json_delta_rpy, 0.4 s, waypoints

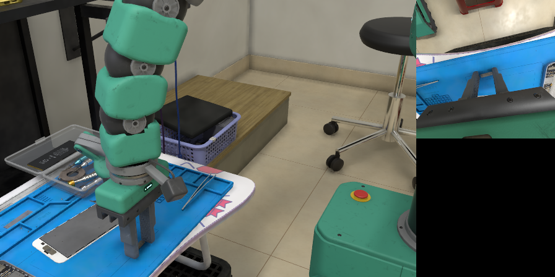R 415 508 430, 1 1 -100, -1 100 1, 30. Camera 57 906 879, 45 -76 -46, -86 -50 -1

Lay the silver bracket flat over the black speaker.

{"arm": {"position": {"x": 0.2, "y": 0.1, "z": -0.2}, "rotation": {"roll": -0.2, "pitch": -0.1, "yaw": 0.0}, "grip": 0.22}}
